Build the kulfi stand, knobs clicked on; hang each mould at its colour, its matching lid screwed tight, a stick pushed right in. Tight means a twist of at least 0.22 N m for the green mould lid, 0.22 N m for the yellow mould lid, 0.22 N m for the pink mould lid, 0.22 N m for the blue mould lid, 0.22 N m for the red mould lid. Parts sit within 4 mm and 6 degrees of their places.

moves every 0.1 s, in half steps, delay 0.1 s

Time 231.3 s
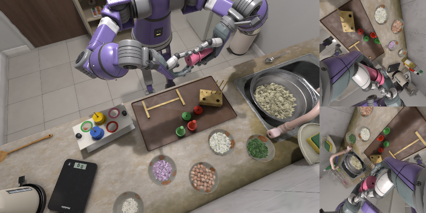C564 R525614352587500550509598484040t516517624i525571625m507575625r490540560e427631365 L532614357412506454486402513032t514477624i523430625m505430625r490457556e605633428

R501500503528500516500m498477492r500501498 L500500500443498467500t503461484m500520492
R501500503528498516500 L500500500448498470500
R501502503521498512500t510542485m498476491r500501498 L501500498464500479500t499460483
R500500500493500496500t513542485m498475491r500501498 L501500498512500507500
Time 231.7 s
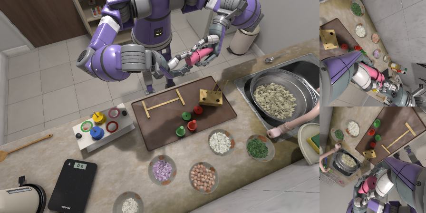C564 R525614352587500549498600504040t509518624i526570625m507576626r490541558e431628363 L532614357413507451465420550032t519478624i522430625m504432624r490457556e608635434

hold
Lt497460484
hold
hold
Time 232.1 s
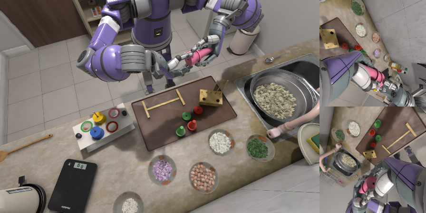C564 R525614352587500550500600500040t515517624i525570625m506575625r490542556e430629364 L532614357413507452468417545032t517477624i523430625m505431625r490457556e608635433

R501498503505500503500 L501500498491498495500
R500498504510500506500t509543484m500477491r499501500 L501498498487496490500
L501500498491498492500
Lt497460484i499520494
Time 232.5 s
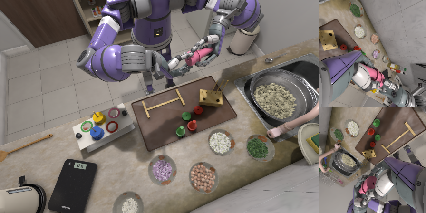C564 R525614352587500549499600503040t513517624i526570625m507575625r490542556e431628363 L532614357413507450465420548032t517478624i523430625m504431625r490457556e608635433

hold
Rt512543484
R500500500500500500500 Lt496460484
hold
